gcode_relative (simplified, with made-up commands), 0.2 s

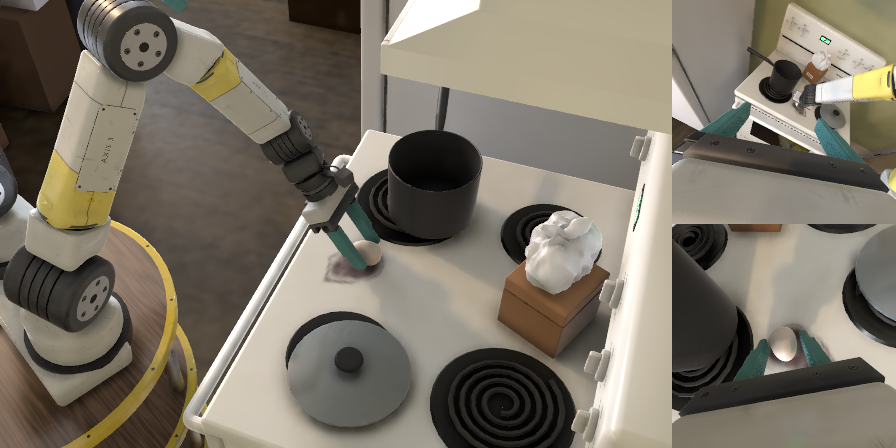R 558 -314 27, 23 -49 -84, -91 -42 0, 53. L 459 69 378, 45 -67 -59, -75 -64 15, 110. Camera -81 -1003 1082, 44 53 -72, 75 -66 -3

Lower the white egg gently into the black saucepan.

T1 G91 G1 X1.5 Y-2.8 Z-5.3
